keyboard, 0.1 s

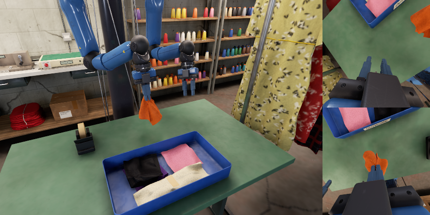R -66 350 720, 9 99 -9, -95 6 -31, 3. L 138 379 821, 5 92 -39, -90 21 37, 30. Base. Camera 548, 0 49 87, 100 1 0

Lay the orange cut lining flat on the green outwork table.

R> a2 r6 s1 e1 L> a2 s1 k1 e2 j2 z4
